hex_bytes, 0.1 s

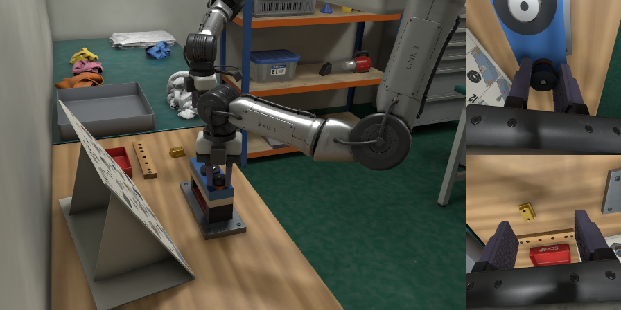R -78 467 1188, 0 100 0, 33 0 -94, 70. L -22 505 867, 0 100 0, 100 0 -4, 29. Base. Camera 633, 1 46 89, 100 -2 0

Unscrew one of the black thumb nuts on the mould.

8008008008008008004168008007F980080055CC99800800800
